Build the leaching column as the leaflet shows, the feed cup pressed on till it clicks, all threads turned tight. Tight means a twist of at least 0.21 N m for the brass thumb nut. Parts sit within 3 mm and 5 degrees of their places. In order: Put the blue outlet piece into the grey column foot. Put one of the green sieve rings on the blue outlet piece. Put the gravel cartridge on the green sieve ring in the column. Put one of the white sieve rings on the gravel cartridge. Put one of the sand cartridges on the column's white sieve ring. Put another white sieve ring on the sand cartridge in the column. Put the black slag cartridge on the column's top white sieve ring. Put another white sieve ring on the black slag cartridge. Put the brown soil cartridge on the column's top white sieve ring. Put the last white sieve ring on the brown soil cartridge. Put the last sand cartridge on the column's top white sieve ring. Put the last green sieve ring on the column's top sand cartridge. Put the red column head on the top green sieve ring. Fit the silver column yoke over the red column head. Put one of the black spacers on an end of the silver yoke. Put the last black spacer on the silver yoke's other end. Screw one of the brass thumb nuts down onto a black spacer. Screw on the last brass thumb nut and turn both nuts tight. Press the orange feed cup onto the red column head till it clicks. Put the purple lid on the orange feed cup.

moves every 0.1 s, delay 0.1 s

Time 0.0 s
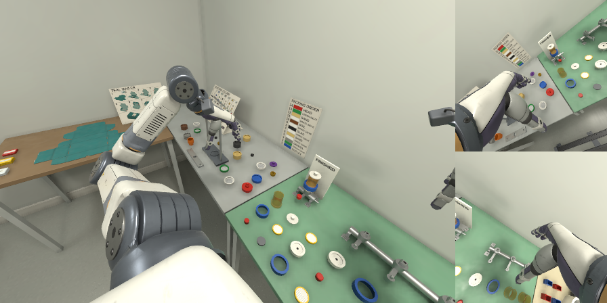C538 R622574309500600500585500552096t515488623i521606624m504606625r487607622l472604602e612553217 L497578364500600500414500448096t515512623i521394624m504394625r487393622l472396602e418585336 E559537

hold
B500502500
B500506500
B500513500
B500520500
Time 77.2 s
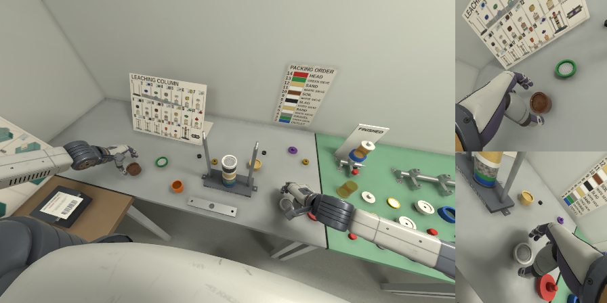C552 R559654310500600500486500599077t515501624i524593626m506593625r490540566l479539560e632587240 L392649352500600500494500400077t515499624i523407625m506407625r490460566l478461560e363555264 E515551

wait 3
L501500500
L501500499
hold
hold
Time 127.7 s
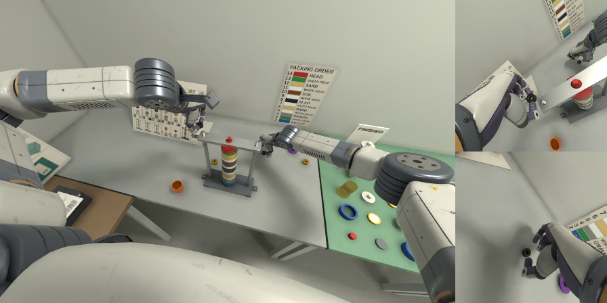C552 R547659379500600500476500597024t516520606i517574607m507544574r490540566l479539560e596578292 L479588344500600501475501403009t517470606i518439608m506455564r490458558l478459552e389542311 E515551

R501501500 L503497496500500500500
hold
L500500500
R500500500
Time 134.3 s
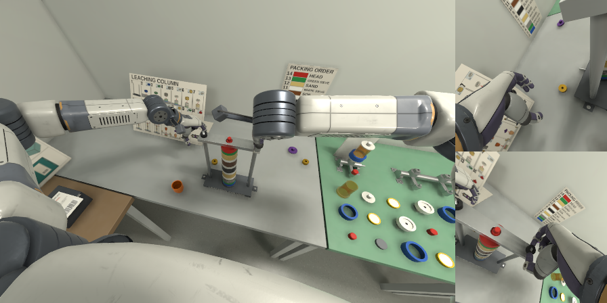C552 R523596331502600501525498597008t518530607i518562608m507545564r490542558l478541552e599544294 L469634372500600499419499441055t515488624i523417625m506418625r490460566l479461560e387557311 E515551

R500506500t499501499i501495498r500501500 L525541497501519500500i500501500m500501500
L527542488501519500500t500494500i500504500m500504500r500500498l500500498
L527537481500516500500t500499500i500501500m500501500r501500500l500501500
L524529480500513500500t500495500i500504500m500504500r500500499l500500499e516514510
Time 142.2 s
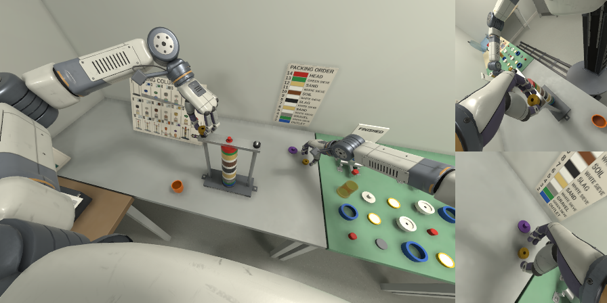C552 R594654363500600500486500599049t515515624i523579625m506579625r490540566l478539559e624570269 L481587341499600497418501557022t516473624i523437625m506437625r490457556l478458551e395550317 E515551

hold
hold
R500509500t500505500i500495500m500496500 L504502496501499497500t500486496i499508498m500506498
R500517499 L509502494501499495500t500496499i500502499m500502499
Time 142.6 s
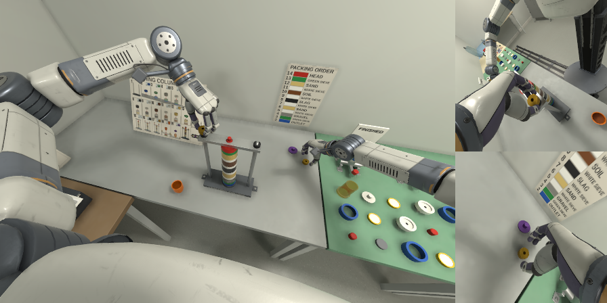C552 R595656363500600500486500599045t515517625i523576625m506577625r490540566l478539559e624570270 L482588341501600497418502557023t515476624i523438625m506438624r490457556l478458551e396550318 E515551

R499519499t500505500i500495500m500496500 L513502496500500495500t501500500i500498500m500498500
R501513500t500504500i500495500m500496500e496504504 L517502499500499497500t501500500i500494501m500494501
R502507500t500504500i500495500m500496500 L519502502500493499500t500499499i500491501m500491501
Rt500504500i500495500m500496500 L519502501500487500500t498500499i500487501m500487501r500501502l500500503
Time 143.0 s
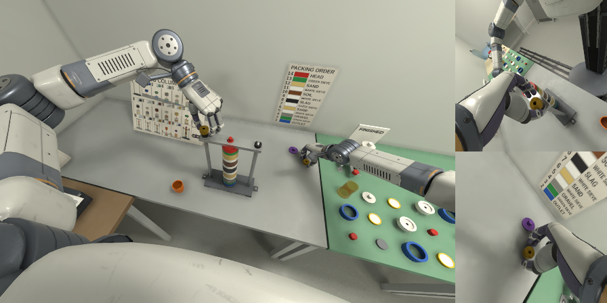C552 R595660363500600500486500599036t515521625i523571625m506573625r490540566l478539559e623573271 L486588341504600497417505555041t517488625i523433625m506433625r490457556l478458551e397551318 E515551

R501501500t500504500i500495500m500496500 L518501497500483500500t498496499m500490500r500502506l501502505
Rt500505500i500495500m500496500 L517500493500483500500t500493499i501494500r500501504l501503506
R500500499t500505500i500495500m500496500 L511499493500488499500t503490500r500503504l500501503
Rt500502500i500494500m500496501 L506499494t507489500r500502504l500500502
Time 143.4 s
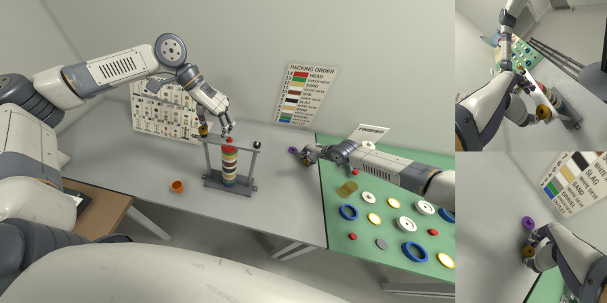C552 R595661363500600500486500599027t515525625i524566626m506568625r490540566l478539559e622573271 L492588340504600498408505538051t507489623i524424626m506423625r490459561l478460557e397551318 E515551

Rt500500499i500499500m500496501 Lt510490500i500499500l500500502
Ri500500499m500495500 Lt509494500
Rm501494499 Lt509496500r500499502
Rt500502500i500497500m500499500 L499500499t508499501l501500501
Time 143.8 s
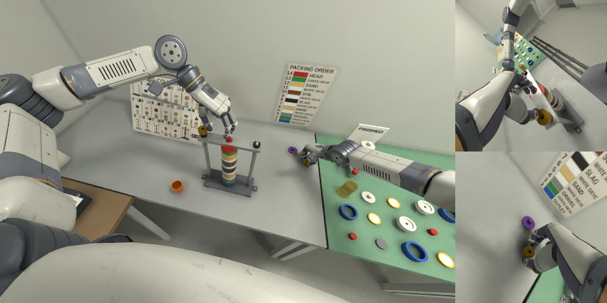C552 R594661363500600500486500599026t515523624i524565625m506563626r490540566l478539559e622573271 L492588340505600498407505537041t514478623i524423626m506423625r490460565l478460559e396551318 E515551

Rt501510498i499494499m500497498r500501498l500500499 Lt507502501
Rt501518496i499491498m499494497r500500497l501500497 Lt507504501
R499500500t502522494i498490497m500491496r500500497 Lt506506501
Rt501514497i499493498m500494498r500500497 Lt506507501l500501500
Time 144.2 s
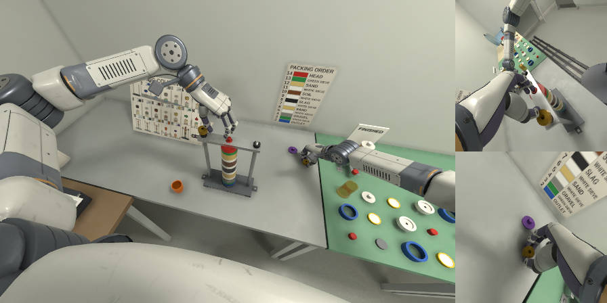C552 R594661363500600500486500599022t515526624i524563625m506563625r490540564l479539557e622573271 L492588340505600498407505537040t516478624i524423626m506423625r490460566l479460559e396551318 E515551

Rr500500497l501500498 Lt505508501
Rr500500497l501500498 Lt505509501
Rr500500497l500500498 Lt505510501
Rr500500497l500500498 L498501498500495501500t505511500
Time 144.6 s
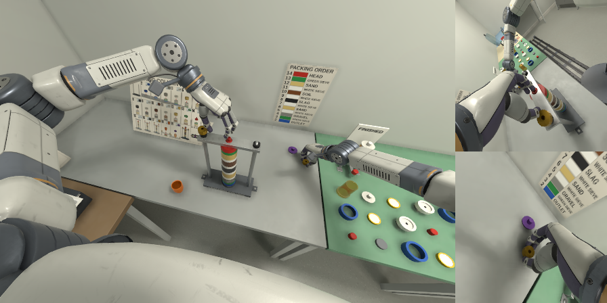C552 R594661363500600500486500599022t515526624i524563625m506563625r490540560l479539554e622573271 L493588340505600498407505537042t516479624i524423626m506423625r490460566l479461559e396551318 E515551

L499501495500489501500t505512500e491493493
Rr500501498l500501498 L497501493500484500500t505512500e486494489
R499499499 L493501492501482500500t505512500
L488501494501481500500
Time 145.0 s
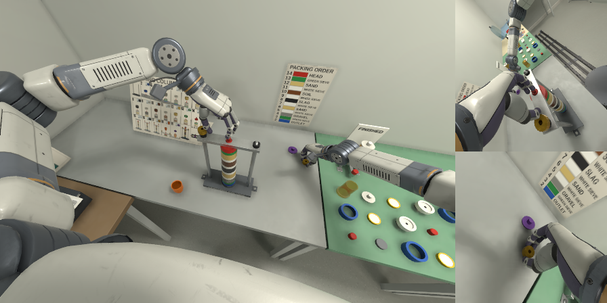C552 R594662363500600500486500599022t515526624i524563625m506563625r490541558l479540552e621573271 L492588338504600499402505519044t519482624i524423626m506423625r490460566l479461559e392550316 E515551

Rr499501499l500501499 L484502498500480500500t503513501
L484502503500480499500t499512501
L488502508500481499500t496508500
Rt500514497r500501499l500501499 L493500511500482500500t495494500
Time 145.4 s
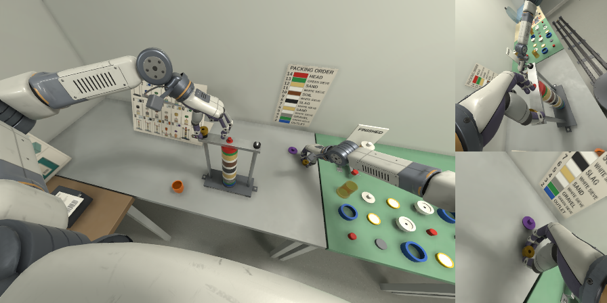C552 R594661363500600500486500599022t515526624i524563626m506563625r490541557l478541551e622573271 L488589338505600500400505496056t519494625i524423626m506423625r490460566l479461559e387549309 E515551

L495499514500482500500t496491500
L495499516501482500500t497491500
L496499518501482500500t496491499
L499500519501482500500t493490499e501493500
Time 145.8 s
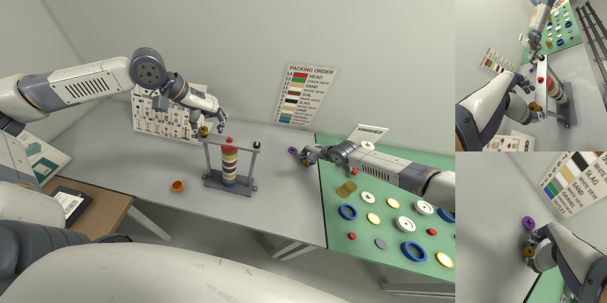C552 R595661363500600500486500599022t515526624i524563626m506563625r490542556l478542551e622573272 L486589345505600501405505470055t520492625i524423626m506423625r490460566l479461559e385549308 E515551

L502500517500482500500t492487499
L507499514501483500500t494485499
L512499510501483500500t498485499
L513499506501482500500t502488499
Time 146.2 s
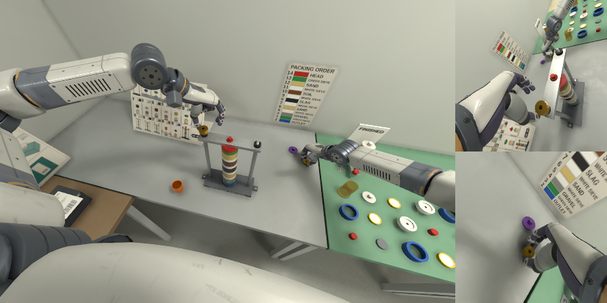C552 R594660363500600500486500599022t515526624i524563626m506563625r490542556l478542551e622573271 L488588349504600503415505448044t508481624i524423626m506423625r490460566l479461559e386546309 E515551

L512500501500482500500t505492499
L510500496500485500500t506496500
L507501489500491500500t507501501
L504501488t506504501
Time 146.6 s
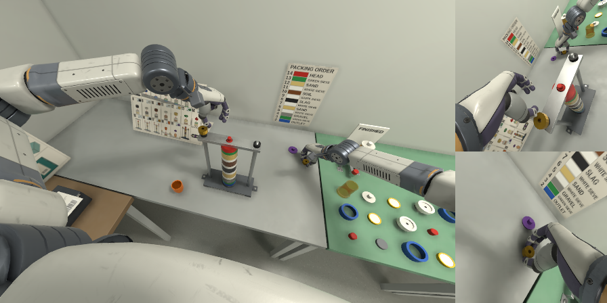C552 R594661363500600500486500599022t515526624i524563625m506563625r490542556l478542551e622573271 L491588348504600503424505435035t513473623i524423626m506423625r490460566l479461559e389544312 E515551

Lt505507501
Lt504510501
Lt502511501
Lt500512501
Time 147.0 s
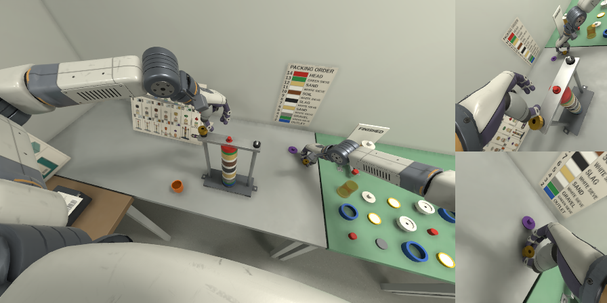C552 R594661363500600500486500599022t515526624i524563625m506563625r490542556l478542551e622573271 L491588347504600503425505434039t519476623i524423626m506423625r490460566l479461559e389544312 E515551

Lt499513501
Lt498513501
Lt496513501
Lt495513501
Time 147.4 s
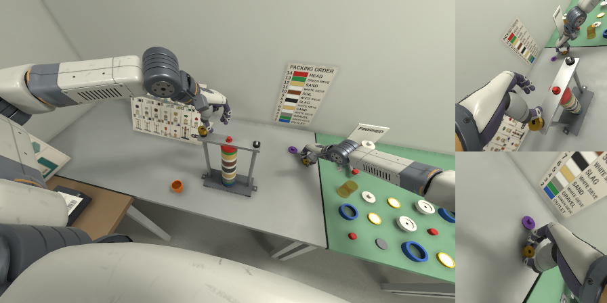C552 R594661363500600500486500599022t515526624i524563626m506563625r490542556l478542551e622573271 L491588347504600503425505434043t520480624i524423626m506423625r490460566l479461559e389544312 E515551

Lt494512500
R499499500 L496502499t493512500
R498493499500499500500 L493502494t492512500
R496486499500498500500t502514496m500495498r500501499 L490502489
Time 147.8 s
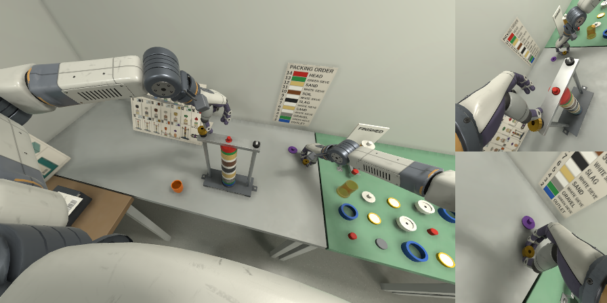C552 R594660363500600500485500599022t515526624i524563626m506563625r490542556l478542551e622572271 L491588346504600503425505434045t519482625i524423626m506423625r490460566l479461559e389544312 E515551

R489476496500494500500 L486502490t491512500
R481469492499490500500 L485501495500500500500t491509499
R474462489499486500500t501516496i499491497m500493498 L486501502t492504499
R470457487500483500500t501517495i498490497m500492497e509475493 L487500507t492500499
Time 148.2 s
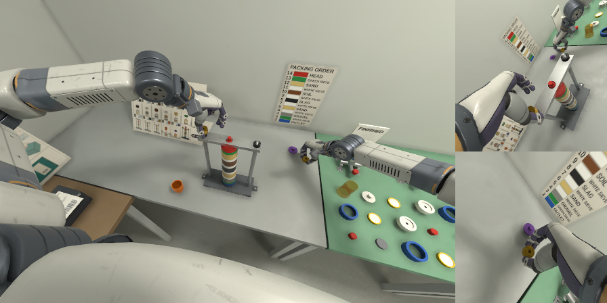C552 R589649361500600500474500597022t516526624i524564626m506564625r490543555l478542550e626567269 L487588344504600503425505434057t513495624i524423626m506423625r490460566l479461559e386545309 E515551

R467455485500481501500t501519494i498489496 L490500511t496495499
R466454484499481501500 L493500512t498493500
R465454484499481501500 L497501511t501491500
R465454484500481500500 L501500510t503491500
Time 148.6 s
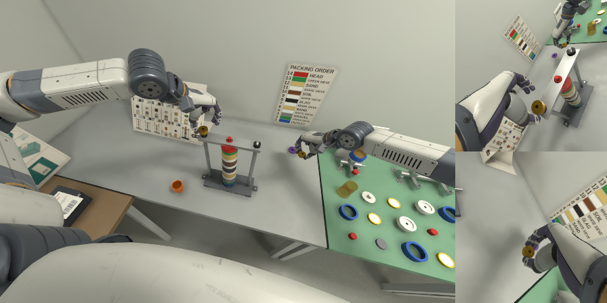C552 R576632355500600500451500587022t515527624i524563625m507563626r490543555l478542550e628559267 L484588348504600503425505434053t509491624i524423626m506423625r490460566l479461559e384546307 E515551

R465454484500481500500e501482500 L508500509t504491500
R465455484499481501500e499483504 L513500507t504492500
R464456484499481501500e496482506 L517500503t506492500
R464457484499480501500 L517500497t508492500
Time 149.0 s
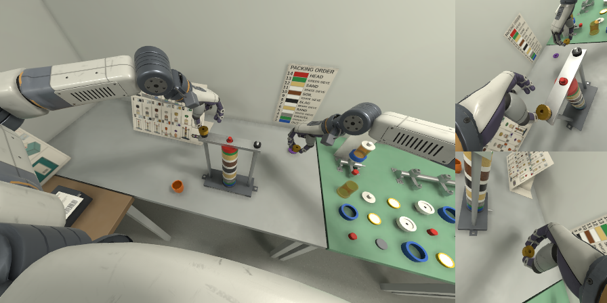C552 R560612347500600499428500569022t515527624i524563625m507563626r490543555l478542550e628552267 L488588351504600503425505434046t507484623i524423626m506423625r490460566l479461559e388545310 E515551

R464457483499480500500 L514500490t510494500
R464456482499480500500 L509500483t511498501
R462457481500479500500 L502501480t511503501
R462460482500480501500 L494501481t508507502
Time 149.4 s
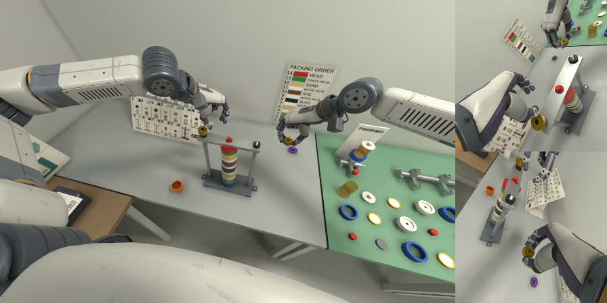C552 R546596341500600499412500547022t515527624i524563625m507563626r490543555l478542550e624547271 L490588346504600503425505434037t519474623i524423626m506423625r490460566l479461559e389545312 E515551

R459463482499480501500e484485518 L489502487t504510501
R457466483499480500500 L488501494t500510501
R458471484500481500500 L488501502t498508501
R462478486500484500500 L488500507t496506500e492497491
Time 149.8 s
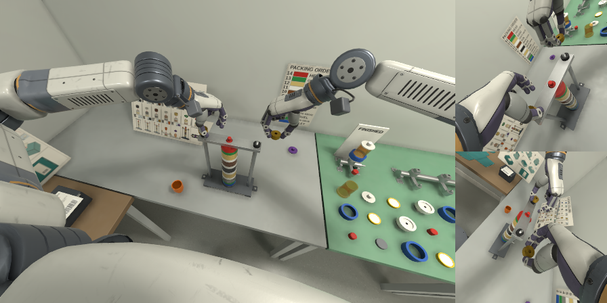C552 R530583334500600499403500523022t515527624i524563625m507563626r490543555l478542550e618541279 L487588344504600503425505434047t524484625i524423626m506423625r490460566l479461559e386546309 E515551

R470485489499488500500 L489500511t493504500e494497493
R479491493499492500500 L491500513e497498496
R487496497499495500500 L495501514t490497500e500502500
R493499499 L500501514t489492500
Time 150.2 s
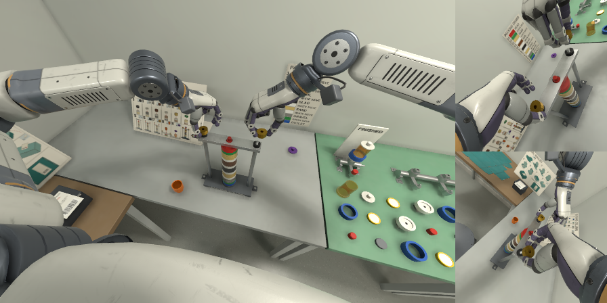C552 R523580331501600498401501513022t515527624i524563625m507563626r490543555l478542550e613540284 L484589347504600503425505434057t520494624i524423626m506423625r490460566l479461559e384545307 E515551

R497500500500499501500 Lt490489500
Lt494487499
Lt499489499
Lt502492499
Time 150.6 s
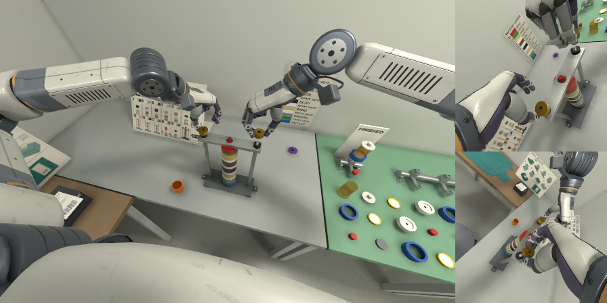C552 R522580331500600498401500512022t515527624i524563625m507563626r490543555l478542550e612540284 L484589349504600503425505434046t508484624i524423626m506423625r490460566l479461559e385545307 E515551

L500500500t505494500
R501502501501500500500 L504500502t506495500
R502507501502500500500 L510500504t507496500
R502512500503500501500 L516500503t507496500
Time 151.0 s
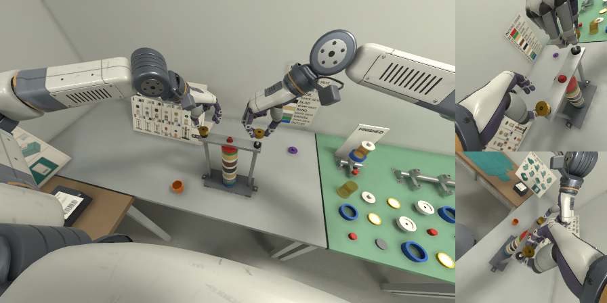C552 R522582331500600500401500512022t515527624i524563625m507563626r490543555l478542550e613540284 L486589350504600503425505434044t509482624i524423626m506423625r490460566l479461559e386545308 E515551

R502514499 L517500499t508497500
R502513499 L516500493t510498501
R502510499501500500500t503519495m499491497 L511500486t510501501
R500507498 L505501482t510505501
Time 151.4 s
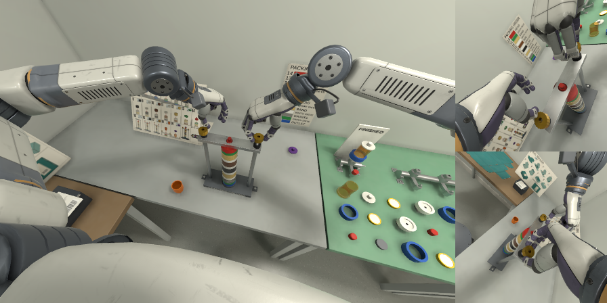C552 R522587331499600502401499512022t516527624i524563625m506563626r490543555l478542550e613543283 L491589348504600503425505434037t516474623i524423626m506423625r490460566l479461559e389545312 E515551

R499504499 L497501481t507508501
R499503499500501499500 L491501485t503510501
R500503500500503500500 L489501492t499509501
R501502500500511500500e503490495 L490500499t497507501
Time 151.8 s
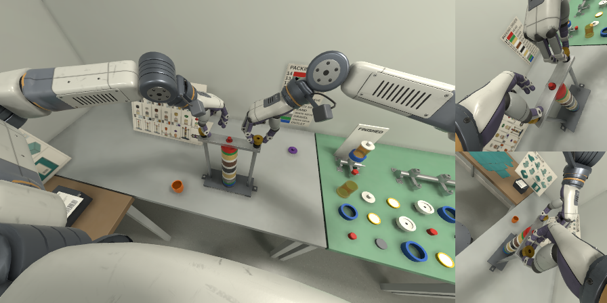C552 R522587331499600502401499514022t516527624i524563625m506563626r490543555l478542550e614544283 L489589344504600503425505434045t522483624i524423626m506423625r490460566l479461559e387545310 E515551

R501500500500526500500e506475489 L490500503t495505500
R501500500500538500500t501519495 L490499506t493504500
R500500500500543500500e500461488 L490500509t492502500
R500501501500544500500 L493500511t490499500
